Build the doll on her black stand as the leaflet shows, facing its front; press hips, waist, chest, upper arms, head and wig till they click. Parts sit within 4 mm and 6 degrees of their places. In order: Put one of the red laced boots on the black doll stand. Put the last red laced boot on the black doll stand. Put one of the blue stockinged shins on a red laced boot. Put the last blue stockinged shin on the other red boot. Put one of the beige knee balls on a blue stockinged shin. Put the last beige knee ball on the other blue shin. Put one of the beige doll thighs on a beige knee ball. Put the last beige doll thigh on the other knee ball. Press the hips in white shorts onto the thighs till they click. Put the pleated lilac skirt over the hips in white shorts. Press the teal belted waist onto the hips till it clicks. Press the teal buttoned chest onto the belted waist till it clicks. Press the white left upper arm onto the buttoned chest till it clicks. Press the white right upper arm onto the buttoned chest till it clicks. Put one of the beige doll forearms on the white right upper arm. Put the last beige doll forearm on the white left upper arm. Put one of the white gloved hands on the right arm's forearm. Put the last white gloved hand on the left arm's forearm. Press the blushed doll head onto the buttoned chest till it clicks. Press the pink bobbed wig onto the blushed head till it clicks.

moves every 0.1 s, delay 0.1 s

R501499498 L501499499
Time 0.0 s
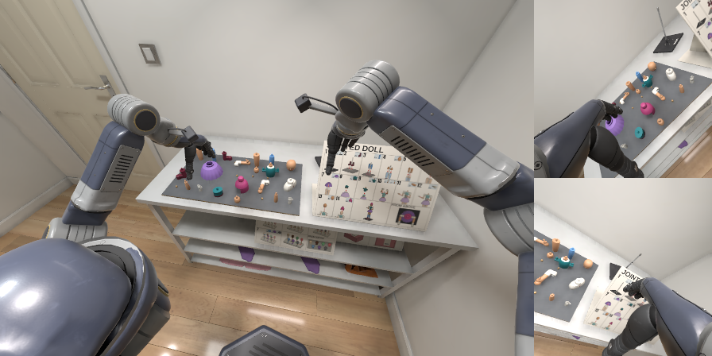C542 R547574350500600500537500593096t515488623i521606624m504606625r487607622l472604602e596551281 L449589363500600500462500407096t515512623i521394624m504394625r487393622l472396602e397589298

R505500493500498499500
R512502484501495498500
R519503478501492498500
R522504474500491497500
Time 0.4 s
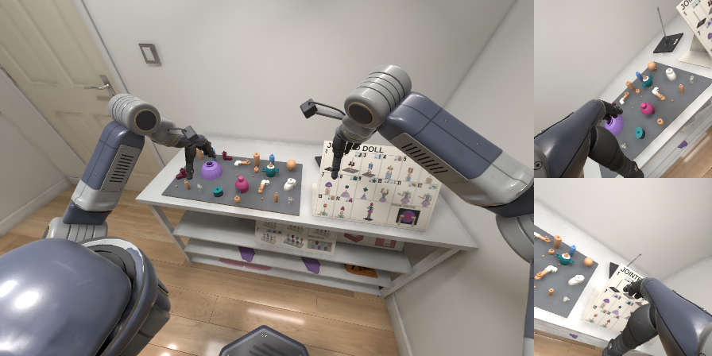C542 R551575345502600501531499595096t515488623i521606624m504606625r487607622l472604602e602553276 L449589363500600500462500407096t515512623i521394624m504394625r487393622l472396602e398589298

R523504472500490497500e527506475
R524504470500489497500
R526505468500489496500
R527505467501488496500
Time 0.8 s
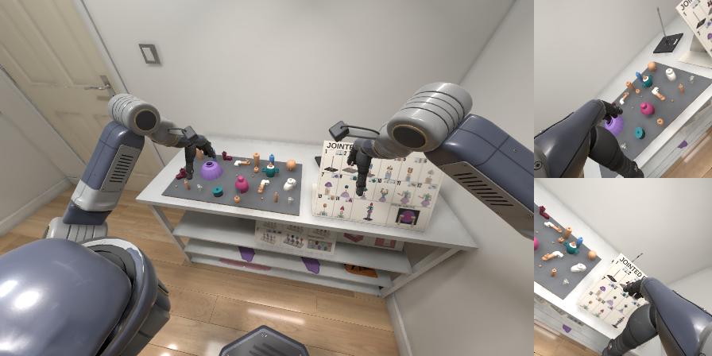C542 R562577332508600502515497599096t515488623i521606624m504606625r487607622l472604602e614557263 L449589363500600500462500407096t515512623i521394624m504394625r487393622l472396602e397589298

R528505466501488496500 L500499498
R530506465500488495500e523517457
R530506464500487495500e520518453
R530506463500487496500e516521450
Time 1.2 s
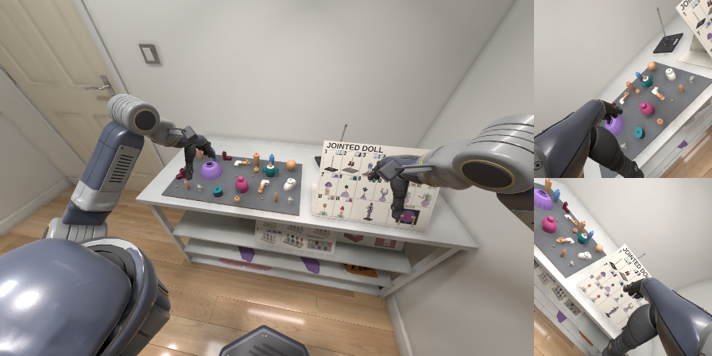C542 R575580317514599506495495600096t515488623i521606624m504606625r487607622l472604602e624565244 L449589363500600500462500407096t515512623i521394624m504394625r487393622l472396602e397589298

R530506463500487496500e511523449
R530506463500487495500
R530506464500487495500
R530506464500487496500
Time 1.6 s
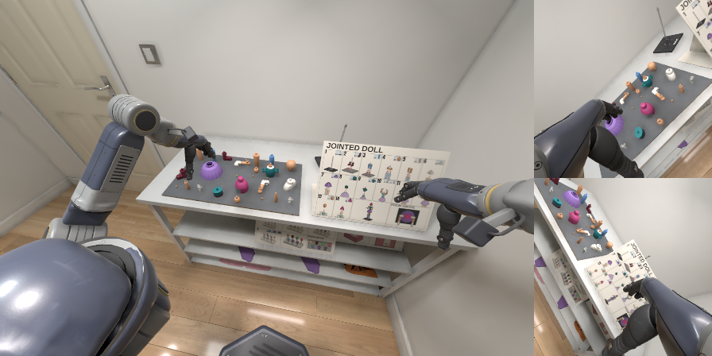C542 R588583301520598510475495597096t515488623i521606624m504606625r487607622l472604602e626577221 L449589363500600500462500407096t515512623i521394624m504394625r487393622l472396602e397589298

R529506465500487496500
R528506466500488495500
R527505467500488495500e488519463
R526505468500488496500e486516468
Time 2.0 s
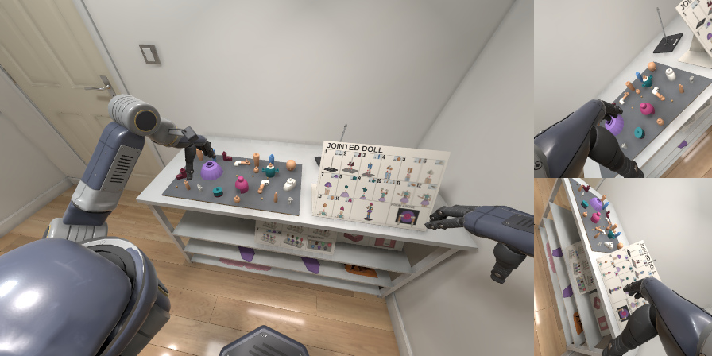C542 R600585286524596515457497590096t515488623i521606624m504606625r487607622l472604602e621588203 L449589363500600500462500407096t515512623i521394624m504394625r487393622l472396602e397589298

R525505470500489496500e486515474
R523505473500490496500
R521504475500491497500
R519503477500492497500
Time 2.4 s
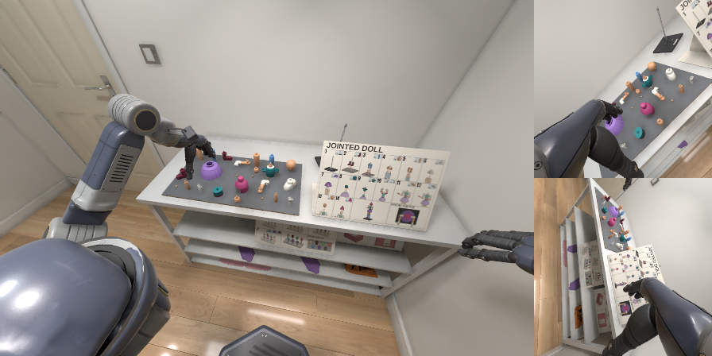C542 R611587274526595520443498582096t515488623i521606624m504606625r487607622l472604602e615594193 L449589363500600500462500407096t515512623i521394624m504394625r487393622l472396602e397589298

R513502483500495497500
R505501492500498499500
hold
hold
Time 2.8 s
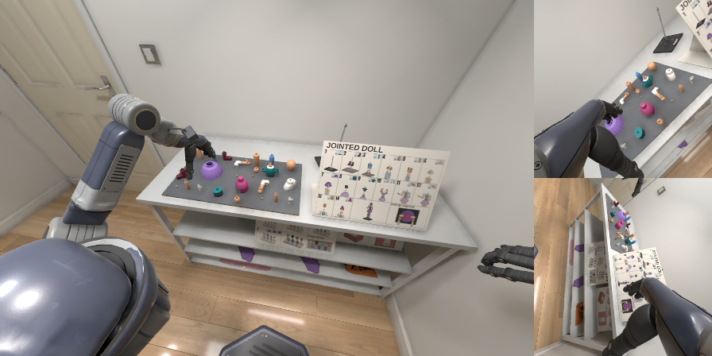C542 R614588270527594521439499579096t515488623i521606624m504606625r487607622l472604602e613596191 L449589363500600500462500407096t515512623i521394624m504394625r487393622l472396602e397589298

hold
Lr500502501
Li501500500m501500500r500525500l501510505
Li502500500m502500500r501555484l504540505
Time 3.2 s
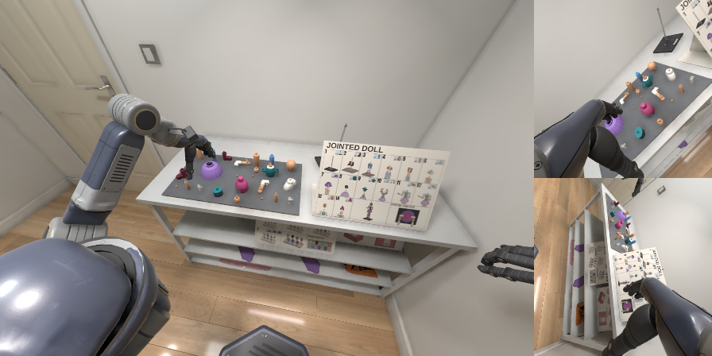C542 R614588270527594521439500579096t515488623i521606624m504606625r487607622l472604602e613596191 L449589363500600500462500407096t515512623i521394624m504394625r488400623l472397603e397589298

Li502500500r502560458l507562484
Lr502539446l506552457
Ll503525456
Ll500503473
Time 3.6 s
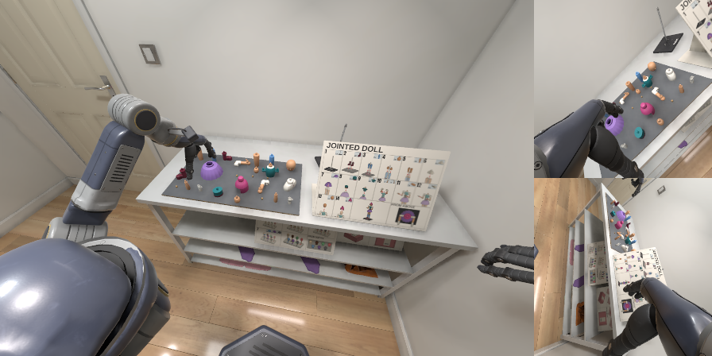C542 R614588270527594521439500579096t515488623i521606624m504606625r487607622l472604602e613596191 L449589363500600500462500407096t515512623i523394624m506394625r490460570l479462570e397589298

Lr500499496l500500493
L498499501t500499500m500501500l501500498
L489498506r500500499l501500498
L479497512
